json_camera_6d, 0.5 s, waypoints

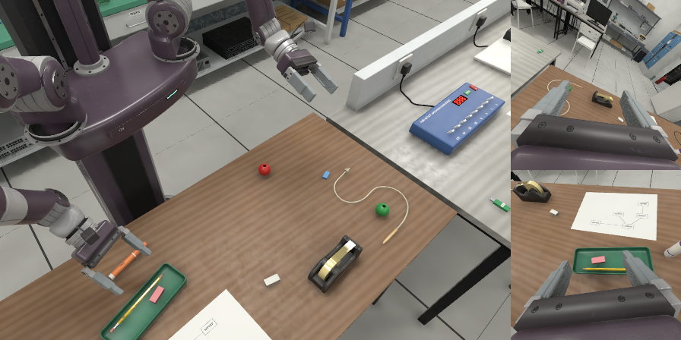R -286 230 802, 66 68 32, -42 69 -59, 94. L 166 -199 879, 61 77 -22, -66 34 -67, 94. Base. Camera 879, 1 -65 -76
{"right": {"position": [-0.286, 0.230, 0.802], "rotation": [0.623, -0.253, -0.740, -0.421, 0.689, -0.590], "gripper": 0.094}, "left": {"position": [0.166, -0.199, 0.879], "rotation": [0.440, -0.549, -0.710, -0.662, 0.335, -0.670], "gripper": 0.094}, "base": [0.000, 0.000, 0.000]}

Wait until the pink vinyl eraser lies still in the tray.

{"right": {"position": [-0.299, 0.213, 0.793], "rotation": [0.624, -0.252, -0.740, -0.422, 0.688, -0.590], "gripper": 0.094}, "left": {"position": [0.166, -0.199, 0.879], "rotation": [0.440, -0.550, -0.710, -0.662, 0.336, -0.670], "gripper": 0.094}, "base": [0.000, 0.000, 0.000]}
